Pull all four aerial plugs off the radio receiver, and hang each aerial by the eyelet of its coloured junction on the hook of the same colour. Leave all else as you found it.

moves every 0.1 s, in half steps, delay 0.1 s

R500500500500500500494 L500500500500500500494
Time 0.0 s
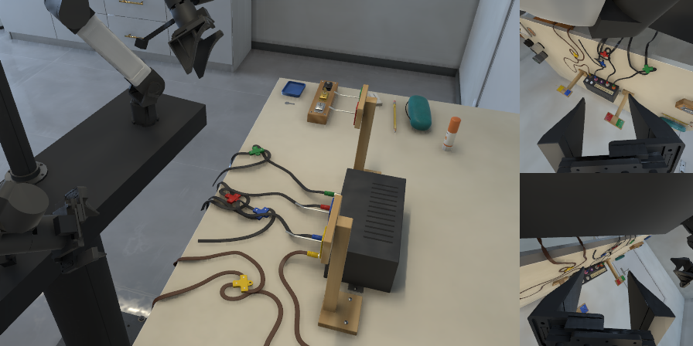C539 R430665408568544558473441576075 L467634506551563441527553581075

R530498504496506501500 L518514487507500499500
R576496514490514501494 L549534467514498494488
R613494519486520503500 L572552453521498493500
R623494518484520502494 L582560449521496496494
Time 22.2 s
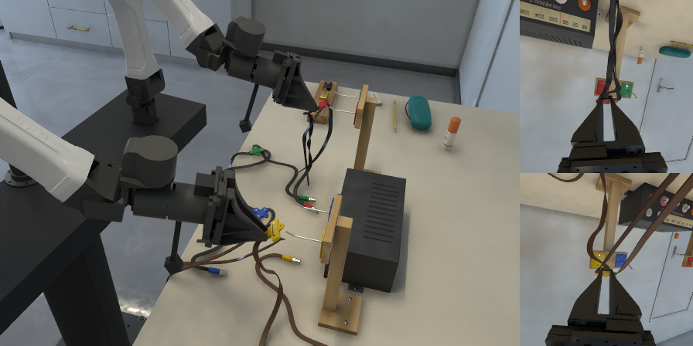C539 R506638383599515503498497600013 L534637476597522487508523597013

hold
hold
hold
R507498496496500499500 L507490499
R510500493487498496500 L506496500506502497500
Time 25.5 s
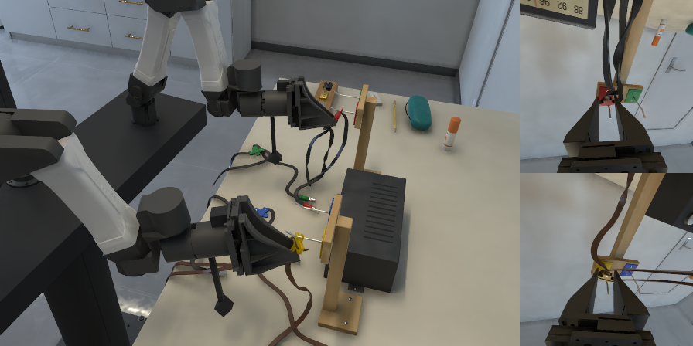C539 R518643379598478501503517599027 L544642474598485487517525595027

hold
hold
hold
hold
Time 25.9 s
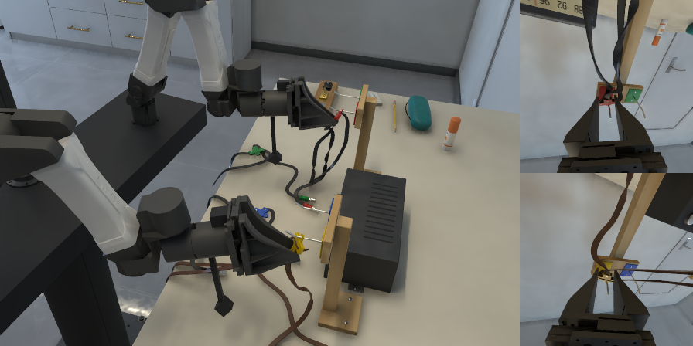C539 R518643379598478501503517599027 L544642474598485487517525595027

hold
hold
hold
hold
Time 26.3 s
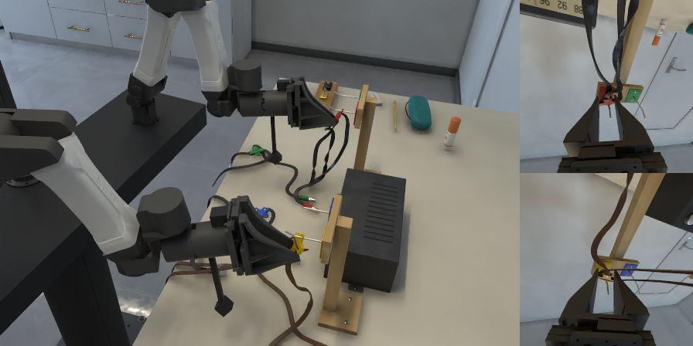C539 R518643379598478501503517599027 L544642474598485487517525595027

hold
hold
hold
R475492500501500504500 L482496504501500507500
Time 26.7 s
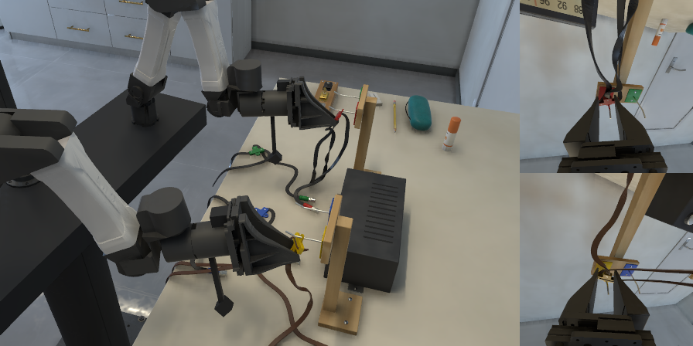C539 R518643379598478501503517599027 L544642474598485487517525595027

R445492505507502513500 L453494513503500517500
R415490509509502525500 L421494523506498528500
R415482523509498528500 L408498527509498534500
R447486551502486527500 L418524537507494538500
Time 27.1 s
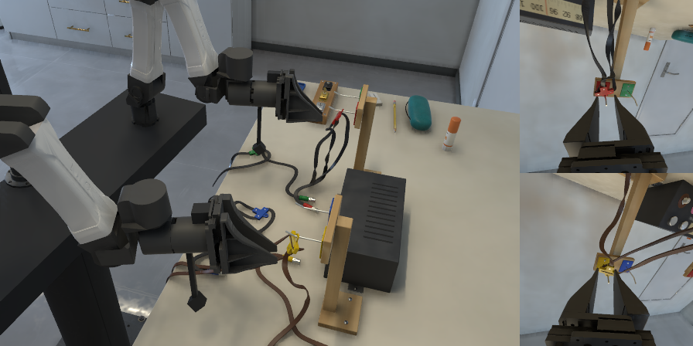C539 R507643380600490500501513599027 L534641476599497487513524596027

R485504572493476524500 L439552550506490540500
R502540578489472528500 L449568548506488540500
R505558575489472531500 L452562546504486538500
R506554576487470530500 L458546540502488535500
